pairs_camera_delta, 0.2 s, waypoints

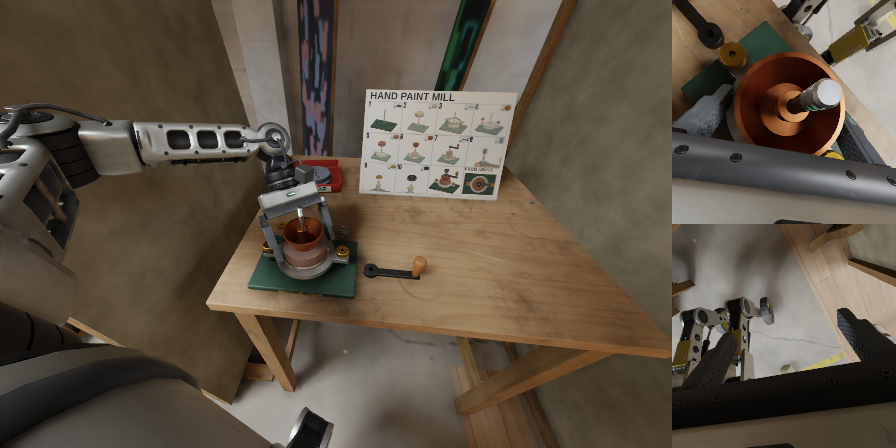R 441 215 147, 0 74 67, 91 28 -31, 110. L -64 42 464, 29 94 18, -86 34 -37, 106. Base. Head 25 42. Camera 414, 0 -74 -67

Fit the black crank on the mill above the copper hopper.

R: position x=+0 y=+0 z=+0 | L: position x=+0 y=-7 z=-6 | base forward=+0 left=+0 turn_left=+0.0 | head pan=-0.1 tilt=+0.0
